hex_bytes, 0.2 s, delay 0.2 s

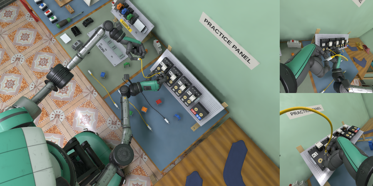R 114 988 432, 58 21 79, 79 -36 -49, 8, tips 18 30 106, 18 62 108, 6 43 67, -10 42 58, -22 41 52. L -7 911 461, 24 47 -85, -90 -23 -38, 0, tips 17 -35 105, 19 -55 109, 7 -45 63, -10 -43 56, -22 -42 51. Base. Camera 1125, 0 95 30, 100 0 0

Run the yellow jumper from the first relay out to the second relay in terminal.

7F67FC7AE800800800E0B80080080080080080080080780C8017FD81A80280381B800800800800800800FFF800800800800800800800800800800800800800800800800800800
